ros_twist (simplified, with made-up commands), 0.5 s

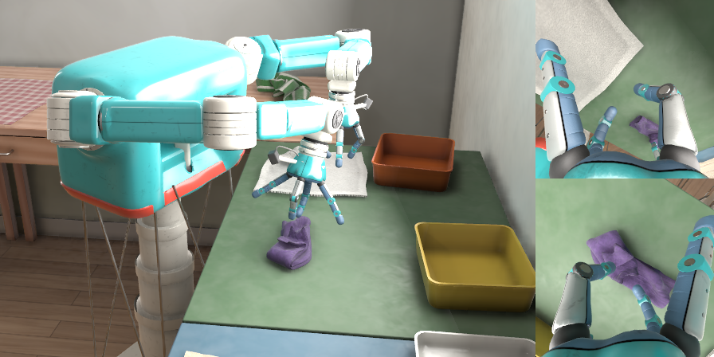R 374 11 880, -6 -38 -92, -24 90 -36, 38, tips 0 -26 123, 96 0 108, 0 25 123, -96 0 108. L 346 261 922, 1 -1 -100, 90 44 1, 38, tips 0 26 123, 94 0 110, 0 -26 123, -96 0 108. Base. Camera 1021 -1099 1545, -49 76 -42, 84 54 0

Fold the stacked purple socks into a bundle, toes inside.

right_twist: {linear: {x: -0.060, y: 0.105, z: 0.001}, angular: {x: 0.71, y: 0.00, z: 0.54}}
right_gripper: {position: 0.037}
right_thumb: {thumb_x: 0.000, thumb_y: 0.000, thumb_z: 0.000}
right_index: {index_x: 0.000, index_y: 0.000, index_z: 0.000}
right_middle: {middle_x: 0.000, middle_y: 0.000, middle_z: 0.000}
right_ring: {ring_x: 0.000, ring_y: 0.000, ring_z: 0.000}
left_twist: {linear: {x: 0.000, y: 0.000, z: 0.000}, angular: {x: 0.00, y: 0.00, z: 0.00}}
left_gripper: {position: 0.038}
left_thumb: {thumb_x: 0.000, thumb_y: 0.000, thumb_z: 0.000}
left_index: {index_x: 0.000, index_y: 0.000, index_z: 0.000}
left_middle: {middle_x: 0.000, middle_y: 0.000, middle_z: 0.000}
left_ring: {ring_x: 0.000, ring_y: 0.000, ring_z: 0.000}
cmd_vel: {linear: {x: 0.000, y: 0.000}, angular: {z: 0.000}}
